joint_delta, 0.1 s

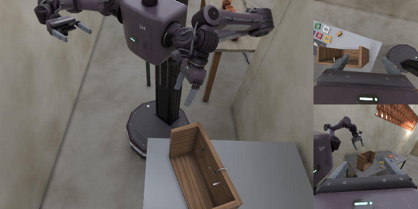R joints 46 72 -22 123 -31 52 -106, 388 -88 1278, -9 99 -7, 96 11 24, 110. L joints 68 136 -21 142 -77 42 -94, 280 383 1184, 45 0 -89, -52 -81 -26, 102. Torso joints 723. Camera 743 684 1825, -45 -42 -79, -68 73 -1

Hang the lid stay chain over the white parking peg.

R503498499499498500501500 L490512490504514453570495 T499
